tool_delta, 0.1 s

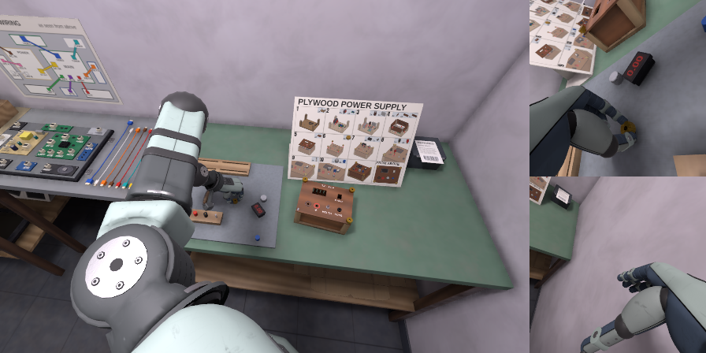R 521 214 -184, 0 100 0, 69 0 73, 81, tips 13 -10 103, 18 89 104, 3 90 105, -11 90 102. L -103 738 472, 0 100 0, -92 0 -40, 5, tips 13 -25 104, 14 -50 105, 5 -37 58, -8 -34 52. Base. Head 43 52. Camera 764, 0 79 62, 100 0 0

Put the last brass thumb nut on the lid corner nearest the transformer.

R500500500500500500500 L500499476500500500495t501490497i501509497m500500498r500500499 B500500500
